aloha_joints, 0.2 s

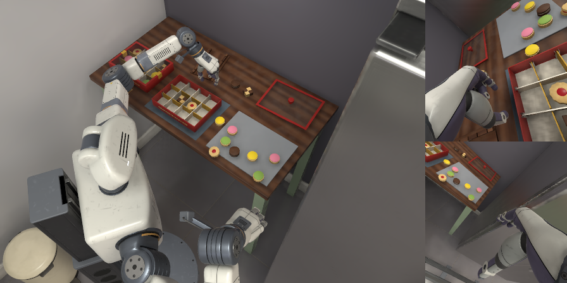R joints 113 75 -56 132 -64 93 -148, 319 -230 336, 0 0 -100, 82 57 0, 96, tips 15 -12 123, 21 106 124, 4 106 125, -13 107 122, -28 104 102. L joints 20 72 -1 82 97 -82 -49, 492 524 82, -1 0 -100, -72 69 1, 30, tips 15 -15 124, 15 -78 126, 6 -43 74, -10 -40 65, -22 -39 59. Torso joints 640. Base. Camera 166 -507 1238, 17 52 -83, 94 -33 -1
[0.343, 1.249, -0.018, 1.431, 1.702, -1.437, -0.853, 0.32, 0.015, -0.015, 0.124, 0.015, -0.078, 0.126, 0.006, -0.043, 0.074, -0.010, -0.040, 0.065, -0.022, -0.039, 0.059, 1.974, 1.307, -0.973, 2.304, -1.110, 1.622, -2.578, 1.00, 0.015, -0.012, 0.123, 0.021, 0.106, 0.124, 0.004, 0.106, 0.125, -0.013, 0.107, 0.122, -0.028, 0.104, 0.102, 0.640, 0.000, 0.000, 0.000]

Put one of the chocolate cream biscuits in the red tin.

[0.634, 1.069, -0.129, 1.274, 1.468, -1.502, -0.799, 0.31, 0.015, -0.015, 0.124, 0.015, -0.078, 0.126, 0.006, -0.043, 0.074, -0.010, -0.041, 0.066, -0.021, -0.039, 0.059, 1.970, 1.311, -0.974, 2.305, -1.111, 1.618, -2.581, 1.00, 0.015, -0.012, 0.123, 0.021, 0.106, 0.124, 0.004, 0.106, 0.125, -0.013, 0.107, 0.122, -0.028, 0.104, 0.102, 0.641, 0.000, 0.000, 0.000]
